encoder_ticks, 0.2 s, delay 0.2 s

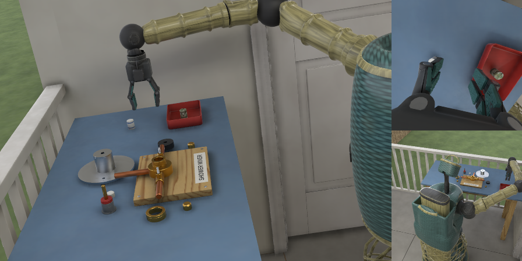R joints 114 41 66 75 110 88 -77, 887 -328 87, -1 1 -100, -96 -29 0, 68. Torso joints 439. Base. Camera 163 1272 702, 30 -87 -39, -95 -27 -15
3348,2514,2800,2899,3298,3050,1169,68,439,0,0,2048

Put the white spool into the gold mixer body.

3308,2427,2807,2760,3307,3049,1120,68,439,0,0,2048
